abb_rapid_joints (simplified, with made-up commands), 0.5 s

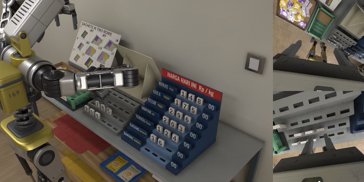R joints 89 35 -111 125 60 -74 96, 366 -101 125, 26 0 -97, 1 -100 0, 37. L joints 134 45 -102 93 -58 107 -112, 403 221 469, 0 0 -100, 30 -95 0, 110. Torso joints 477. Base. Camera -445 -1208 1043, 59 61 -53, 71 -70 -2
T_ROB_R: MoveAbsJ [88.5,34.6,-111.3,124.8,60.2,-73.8,96.5], v10, fine, tool0;
T_ROB_R: g_MoveTo 36.8;
T_ROB_L: MoveAbsJ [133.6,44.9,-102.0,93.5,-58.0,107.2,-112.4], v10, fine, tool0;
T_ROB_L: g_MoveTo 110.0;
Set_torso [476.9];
Set_base [0.0,0.0,0.0];

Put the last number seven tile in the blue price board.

T_ROB_R: MoveAbsJ [84.9,18.4,-108.5,112.6,62.0,-75.6,100.3], v200, fine, tool0;
T_ROB_L: MoveAbsJ [133.6,44.9,-102.0,93.5,-58.0,107.1,-112.4], v10, fine, tool0;
